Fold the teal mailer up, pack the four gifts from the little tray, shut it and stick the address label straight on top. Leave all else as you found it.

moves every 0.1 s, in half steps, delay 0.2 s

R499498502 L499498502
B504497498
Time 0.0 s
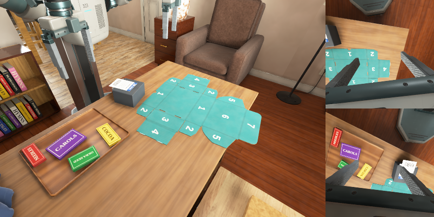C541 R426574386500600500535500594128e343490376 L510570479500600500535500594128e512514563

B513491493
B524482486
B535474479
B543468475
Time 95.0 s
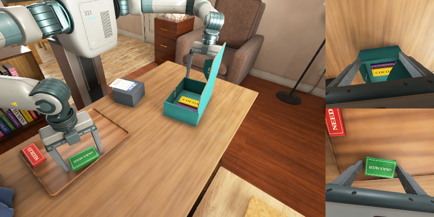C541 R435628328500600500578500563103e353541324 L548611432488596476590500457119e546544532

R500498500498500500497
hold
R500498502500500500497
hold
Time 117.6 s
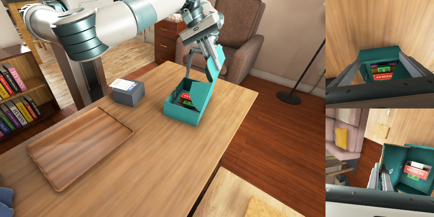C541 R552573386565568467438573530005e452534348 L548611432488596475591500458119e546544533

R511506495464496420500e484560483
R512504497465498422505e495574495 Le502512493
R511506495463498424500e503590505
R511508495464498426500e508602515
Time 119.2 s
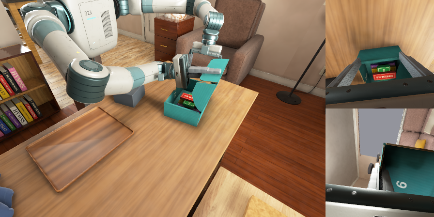C541 R555574385588479457519598491005e450562347 L548611432488596475591500458119e546544533

R502504500500500500505
R500500500 L500500500500500500500
hold
hold
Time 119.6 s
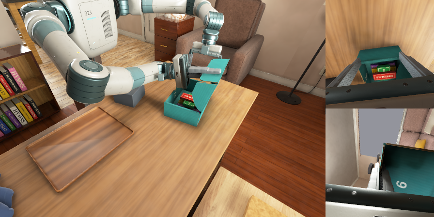C541 R555574385588479457519598491005e450562347 L548611432488596475591501458119e546544533

hold
hold
R494502501513500528500e485504489 L498512500501504498500
R489502505526500556509e472506478 L496522501501506498500
R476498510537500576500e475506481 L495526503
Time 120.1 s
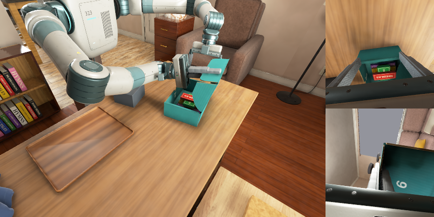C541 R555574385588480457518598491005e449562347 L548611432488596475591501458119e546544533

R464490515538500581508e490504492 L495526503501506498500
R452480524536498574500e504486499
R441470530530496565512
R429458538522498548500
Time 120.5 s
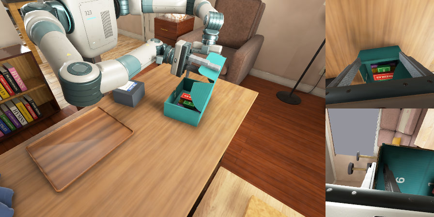C541 R551573386587525456478597511022e447561345 L548611432488596475590500457119e546545533

R421446541516498533514
R423440547512500524500
R434434549509500520510e522414513 Le501510494
R467432543513500530500e521372520
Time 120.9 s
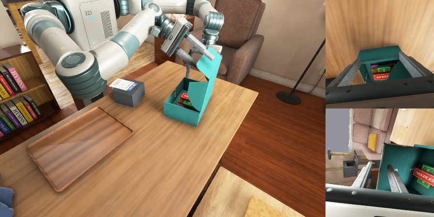C541 R540566392577552463453585522048e450552346 L548611432488596475590500457119e546545533

R506432534518500543503e520338530
R539448517525502554500e527362543
R559474504528502559500e537410553
R567500496530500559500
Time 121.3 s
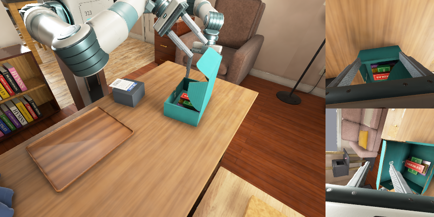C541 R537554399563571469436570530061e453530350 L548611432488596475590500457119e546544533

R562510493527500551500
R542510494518500533500
hold
hold
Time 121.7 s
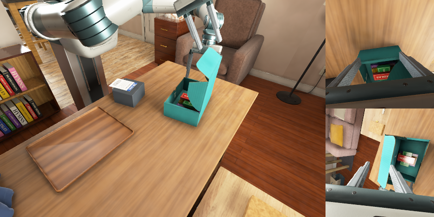C541 R547555398538591481418542539061e461524359 L548611432488596475590500457119e546544533

hold
hold
R516536490504500509500 L495526503503504497500
R527570485509498520500 L494526501503502497500
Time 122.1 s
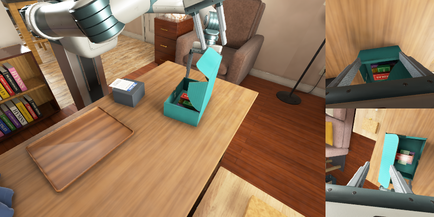C541 R547555398536591482418540540061e462524360 L548611432488596475590500457119e546544533

R511590493512500524500
R478588509509500520500e508540500
R439586527508500517500e486526477
R416594536508500515495e475534463
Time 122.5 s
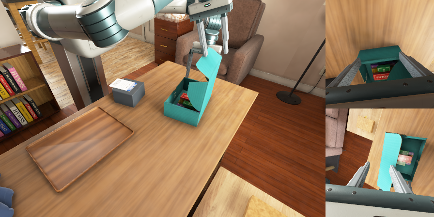C541 R550565397527595487414530541061e464530362 L548611432488596475590500457119e546544533

R412598537e472546459
R422600533501500504486
R437596527497500497500
R452590522496500493500
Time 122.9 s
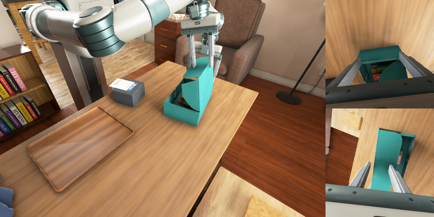C541 R536582403520597490412523542047e460536356 L548611432488596475590500457119e546544533

R463584517495500489500
R472576513495500487505
R480570509495500487500
R485564506493500489510
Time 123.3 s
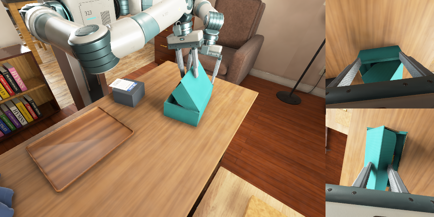C541 R530594407525596488414528542048e457544352 L548611432488596475590500457119e546544533

R490554502495500489500
R491546504496500491505
R480532509499500496500
R466522514501500504511
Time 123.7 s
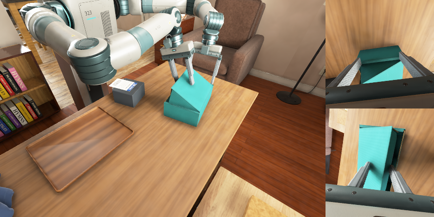C541 R527603408532594485416535541065e455550350 L548611432488596475590500457119e546544533

R463518517505500513500
R465518517509498519500
R474522512509500522500
R481526509511500522496
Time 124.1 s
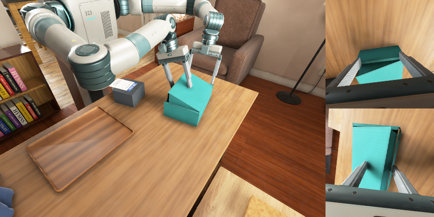C541 R522607410530594485415533541076e455553350 L548611432488596475590500457119e546544533

R489528505509500520500
R496526501508500515500
R500518500504500509500
hold
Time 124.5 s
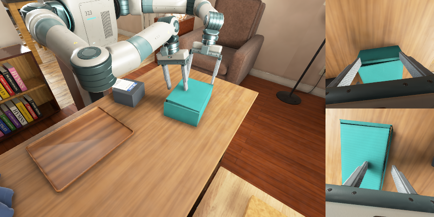C541 R520612411518598491412520542072e455555351 L548611432488596475590500457119e546544533

hold
R500504500
hold
hold
R500472500e502480500 L495490503
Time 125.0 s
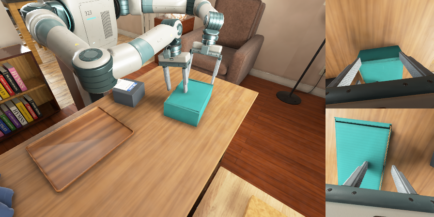C541 R520613411516598492411518543072e456556351 L548611432488596475590500457119e546544533

R500438500e504458499 L495456503
R500406500 L494422501
R496400501 L496398499
R496426501 L496420501
hold
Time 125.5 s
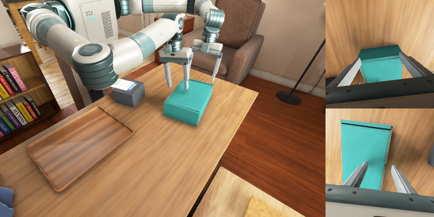C541 R520603411516598492411518543072e456548351 L548604432489597477590500457119e546539533

hold
hold
R498498500
hold
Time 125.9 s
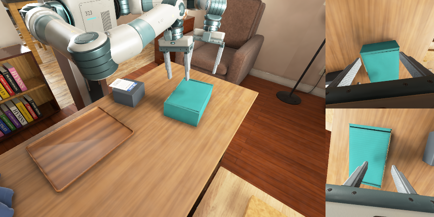C541 R520597411516598492411517543072e457545352 L548597432489597477590500456119e545536532

hold
hold
R496498501
hold
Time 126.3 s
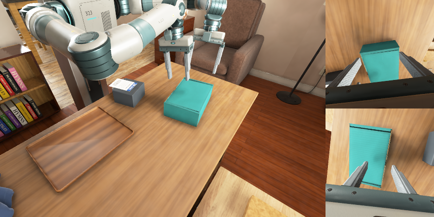C541 R520597411516598492411518543072e457545352 L548596432489597477590500456119e545536532

hold
hold
hold
B498501497
B491505487
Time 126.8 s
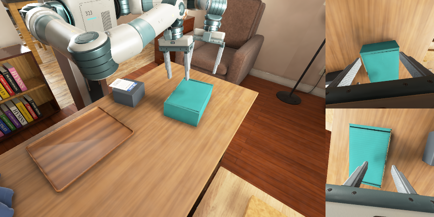C541 R520596411516598492411518543072e457545352 L548596432489597477590500456119e545536532

B480511473
R495496503 B470517459
B462522448
B456526439
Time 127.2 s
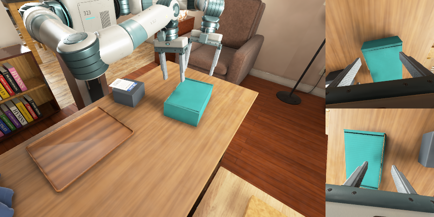C541 R509597409515599491415517549072e442545355 L539597428487597478587500450119e544536529

B451530432
B449532428
B448532426
B450531428
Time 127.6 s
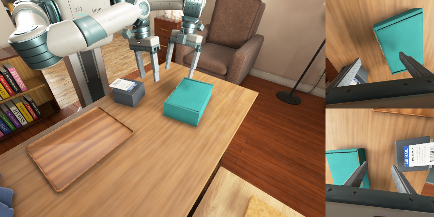C541 R476596410513598488428518567072e403545369 L508596422482597481573500432119e537536519

B453529432
B458526440
B464521450
B473515462
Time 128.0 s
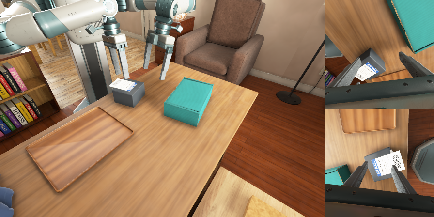C541 R450596415510598486441518579072e367545391 L485596421480597484560500420119e529537511

B482510475
B492504489
hold
hold
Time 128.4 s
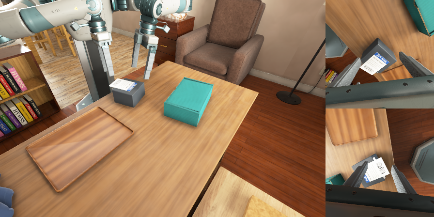C541 R439596420509598485448518583072e354545403 L474596422478597486553500415119e525537508

hold
hold
hold
hold
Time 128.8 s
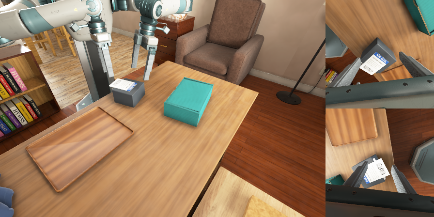C541 R439596419509598485448518583072e354545402 L474596422478597486553500415119e526536508

hold
R491502506488482484496 L554500502495488503481
R485504514474466467493 L612502504489474507464
R476506522465452455500 L658502506486464510500
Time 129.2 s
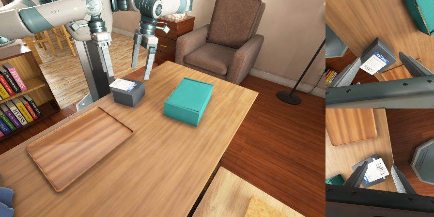C541 R439597419511598484446520582068e353545402 L476597422478596485554500416104e526537509

R477506526461448450496 L672504506486460510482e544522590
R478508528461446450500 L676504505486460510500
R482514527461446450497 L676504505486460510481
R493530522461446450500 L678504505484460510500
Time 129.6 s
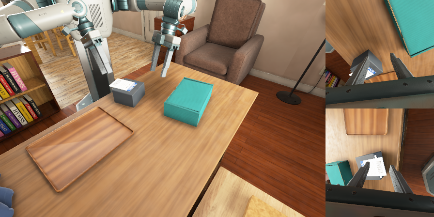C541 R436598423542586471436551557061e335553400 L503597422477594473571497429065e534541524

R503544520462448452500 L678504505484460510483e519522555
R506538515471462466500 L678506505484458510500e514518542
L668502505486460510500
L621504506489472505500
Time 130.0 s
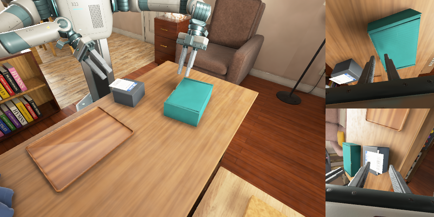C541 R436604426571565472441576526058e315568403 L532598422478589460585497448029e538544534

L567502505
hold
hold
L498496500
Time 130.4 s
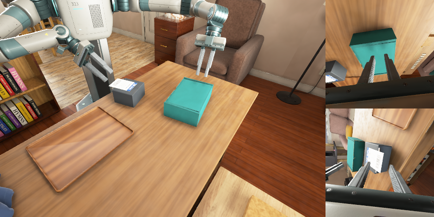C541 R436605426574562472442579521058e313570404 L548599423481587454591498458029e539546537

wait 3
L496496501
hold
L496496501
L496496501
hold
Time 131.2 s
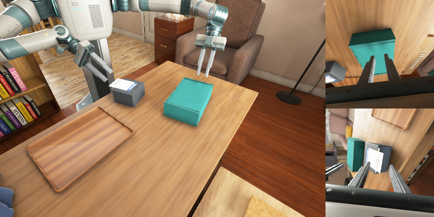C541 R436605426574562472442579522058e313570404 L548599423482587454591497459029e539546537

hold
R519508493
R540514486
R551516482
R549510482
R534504488
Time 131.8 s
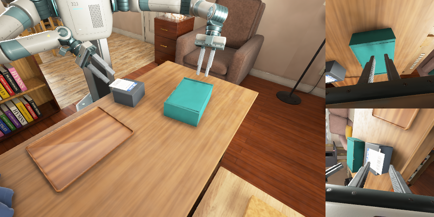C541 R442607424573562472442578522058e317571404 L548599423482587454591497459029e539546537

R521498493
hold
hold
hold
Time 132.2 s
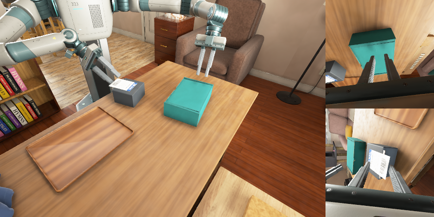C541 R446608422573562472442579522058e321572403 L548599423482587454591497458029e539546537

R499498502500500500460
R499498502500500500460
R499498502500500500460
hold
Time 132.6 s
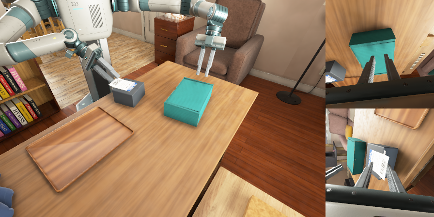C541 R446607422573562472442579522018e321572403 L548599423482587454591497458029e539546537

hold
R500498500
R500498500500500498500
hold
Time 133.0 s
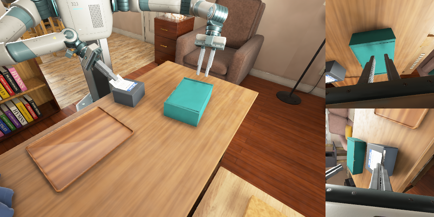C541 R446607422573562472442578522000e321571403 L548599423482587454591497458029e539546537

hold
hold
R502484500
R506466499e509472494
R513442495
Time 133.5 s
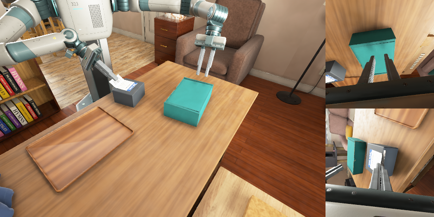C541 R446607422574562472442579522000e321571403 L548599423482587454591497458029e539546537

R523424492
R538404489
R556392485500502500500 L498496500
R590412481 L498496499
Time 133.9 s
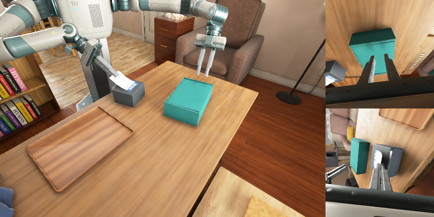C541 R449598421574562472442579522000e325563401 L548599423482587454591497458029e539546537

R620446477500504500500
R642478476 L498498499
R650494474500504498500 L498498499
R652500474500504498500 L496498499
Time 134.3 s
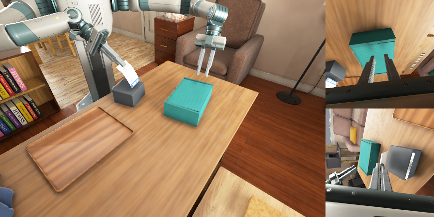C541 R464586418573562471442578523000e342555401 L548599423482587454591497458029e539546536

R652502474500506498500
R652502474 L496496499
R652504474498504499500e635492550 L495496497
R652504472498504499500
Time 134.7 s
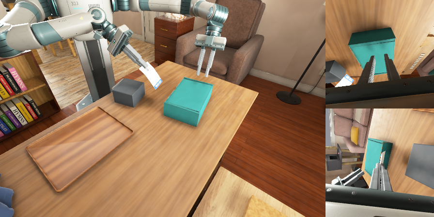C541 R490586413572562470443578525000e365555406 L548599422482587454591497459029e538546536

R652504472498506499500
R652504472 L496498499
R642502476500504498500 L496498499
R601500482
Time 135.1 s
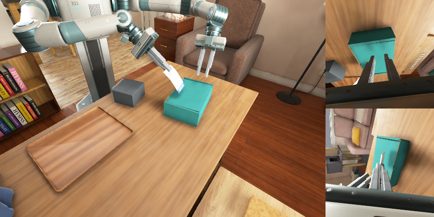C541 R516587408571562468443578526000e387553416 L547599422482587454591497459029e538545536

hold
R515498494498502499500
hold
hold
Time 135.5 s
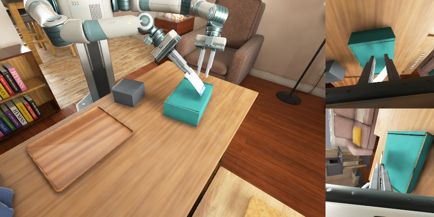C541 R532587405571562467444578527000e399552424 L548599422482587454591497459029e538545536

hold
hold
R496516501
R494534501 L496496499
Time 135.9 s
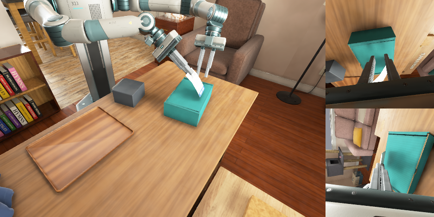C541 R532587405571562467444579526000e399552424 L547599421482587454591497458029e538545536

R487546505 L491500488
R478546509 L483504473
R470546513 L475512457
R468550514 L470518443
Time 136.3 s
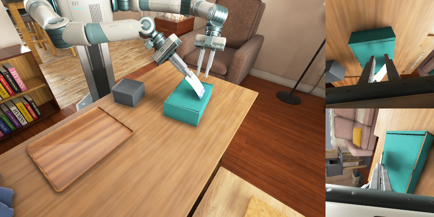C541 R531593406571562466444579526000e398556424 L547599421481587453591497458029e538546534

R472554513 L466524434500500500500
R480552509 L464530428
R487542507 L468534434
R493526504 L473538447
